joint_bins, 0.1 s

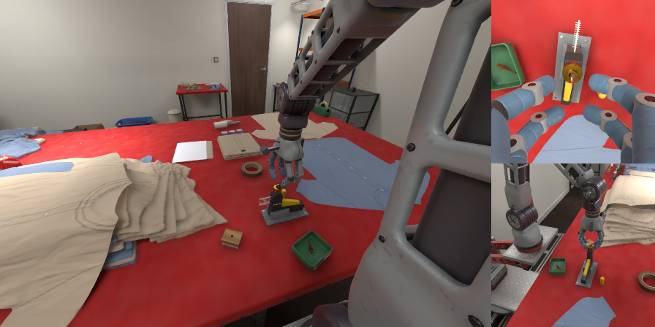R joints 11 6 122 0 51 -20, 704 -76 180, 0 -1 -100, 99 17 0, 33, tips 18 -25 146, 18 24 146, -18 18 145, -18 -18 145. Torso joints 336. Base. Camera 321 165 527, 80 -23 -55, -28 -96 0

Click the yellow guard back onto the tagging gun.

130 131 122 128 133 115 63 128 128 128 128 128 128 128 129 128 128 127 128 128 128 128 128
